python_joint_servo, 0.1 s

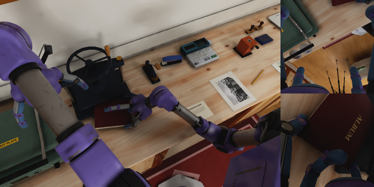R joints 4 7 117 53 -99 90, 612 -210 42, 59 28 -76, 57 -81 13, 155, tips 0 -71 189, 140 0 161, 0 104 181, 26 0 113. L joints 107 -18 7 125 149 -153, 727 13 434, 1 -1 -100, -38 -93 0, 195, tips 0 110 179, 110 0 179, 0 -110 179, -110 0 179. Camera 348 126 979, 24 -45 -86, -88 -48 0
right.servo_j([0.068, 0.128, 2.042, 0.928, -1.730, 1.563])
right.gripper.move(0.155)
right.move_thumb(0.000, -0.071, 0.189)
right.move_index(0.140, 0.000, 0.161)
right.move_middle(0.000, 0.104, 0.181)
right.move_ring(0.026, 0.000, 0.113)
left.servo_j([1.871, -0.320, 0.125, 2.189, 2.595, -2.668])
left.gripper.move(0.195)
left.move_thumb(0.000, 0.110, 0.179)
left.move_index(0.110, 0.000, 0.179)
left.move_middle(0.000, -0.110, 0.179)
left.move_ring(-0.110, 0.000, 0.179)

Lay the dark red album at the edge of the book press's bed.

right.servo_j([0.068, 0.129, 2.042, 0.931, -1.730, 1.566])
right.gripper.move(0.191)
right.move_thumb(0.000, -0.096, 0.184)
right.move_middle(0.000, 0.120, 0.175)
right.move_ring(0.025, 0.000, 0.113)
left.servo_j([1.872, -0.320, 0.124, 2.189, 2.594, -2.668])
